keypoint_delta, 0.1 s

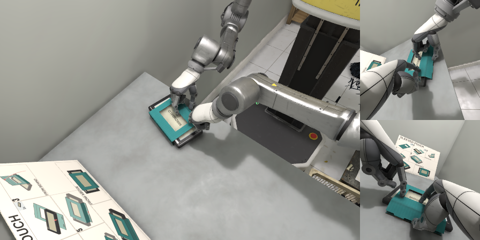R -52 691 480, -6 92 -38, -82 -27 -51, 27, tips 14 21 134, 16 81 135, 7 47 78, -11 43 70. L 32 669 385, 13 99 -4, 95 -14 -30, 0, tips 27 -85 102, 32 -119 131, 6 -44 69, -11 -41 64. Base. Camera 725, -8 84 53, 100 10 0

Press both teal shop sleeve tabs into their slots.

R503503503476493484504498502t501510499i501491499m500500497r500501497 L500500500t500500500i499500500m500500500r500500500 B500500500
